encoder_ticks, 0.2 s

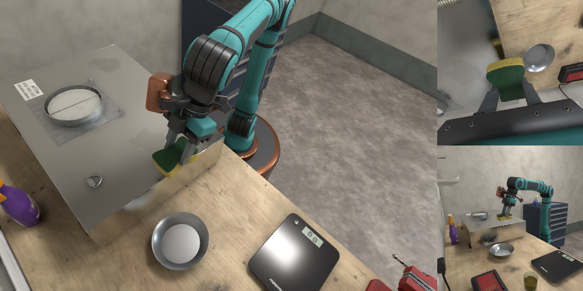R joints 24 -3 89 -8 73 22, 635 -283 1112, 27 -26 -93, 71 71 0, 45. Camera 973 -239 1583, -62 9 -78, -1 99 12
2316,2015,3057,1956,2884,2301,45

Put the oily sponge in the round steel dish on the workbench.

2293,2046,3028,1948,2886,2324,42
